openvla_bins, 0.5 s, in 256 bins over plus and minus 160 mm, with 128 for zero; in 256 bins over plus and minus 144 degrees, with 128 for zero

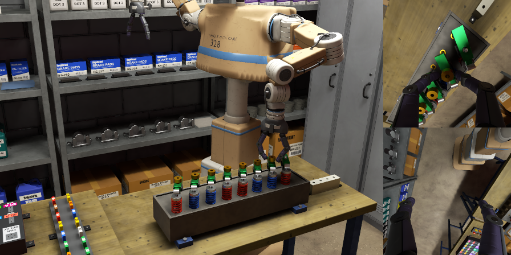R -248 -428 1827, 0 93 36, 71 25 -66, 126, tips 0 -74 146, 0 74 147. L 281 104 1385, 0 94 35, 89 17 -43, 31, tips 0 24 146, 0 -23 147. Base. Camera 1582, 0 -93 -35

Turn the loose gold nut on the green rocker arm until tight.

128 128 128 128 128 128 255 128 128 128 128 128 128 128 128 128 128 76 108 62 128 128 128 128 128 128 128 128 128
